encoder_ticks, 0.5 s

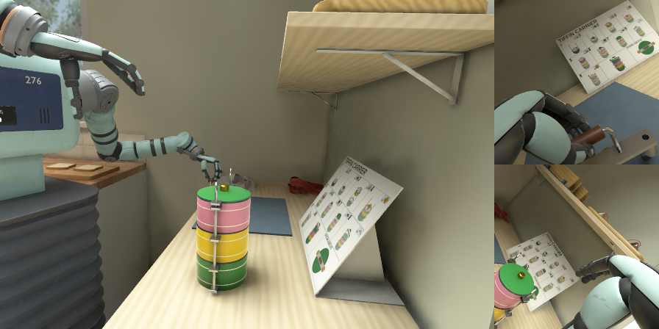R joints 66 56 -39 136 81 -75 65, 381 -26 1267, 27 32 -91, 58 70 42, 81, tips 13 -10 103, 20 89 104, 5 90 105. L joints -34 31 49 105 102 -68 -3, 218 575 991, 34 -24 -91, -91 -33 -25, 10, tips 12 -26 104, 21 -48 106, 6 -49 105. Torso joints 376. Base. Camera 768 -348 1259, -39 90 -19, 91 41 4
2802,2682,1610,3592,2966,1194,2792,81,13,-10,103,20,89,104,5,90,105,1665,2398,2605,3246,3213,1274,2010,10,12,-26,104,21,-48,106,6,-49,105,376,0,0,2048

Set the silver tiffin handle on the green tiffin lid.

2801,2682,1610,3592,2965,1195,2791,81,13,-10,103,20,89,104,5,90,105,1655,2447,2594,3358,3169,1258,2179,0,15,-43,98,18,-38,102,5,-42,102,376,0,0,2048
